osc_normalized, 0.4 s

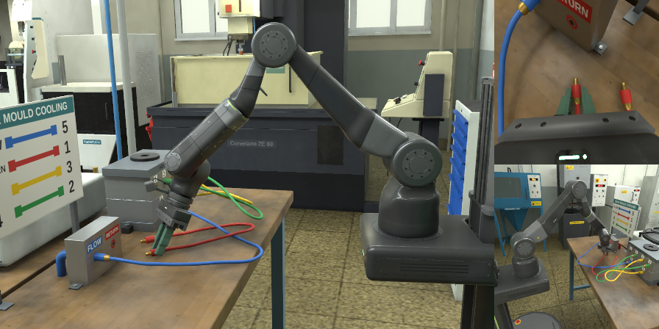R 689 81 16, 37 29 -88, 61 -79 0, 17. Base. Camera 278 1255 527, 14 -96 -23, -99 -14 -3

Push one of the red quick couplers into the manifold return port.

[-0.013, 0.003, 0.216, 0.000, 0.004, -0.120, 0.99, 0.000, 0.000, 0.000]
